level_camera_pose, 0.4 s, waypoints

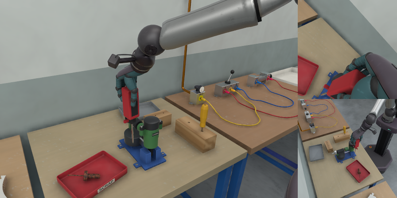R -62 313 660, 4 100 4, -62 0 78, 36, tips 14 21 124, 21 72 126, 4 72 126, -13 72 122, -28 67 110. Camera 1455, 1 42 91, 100 -2 0
R485578415504600504438500578036t500500500i500500500m500500500r500500500l500500500

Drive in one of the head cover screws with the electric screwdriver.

R488558418505600505437500577021t501534488i499479494m500487496r501494499
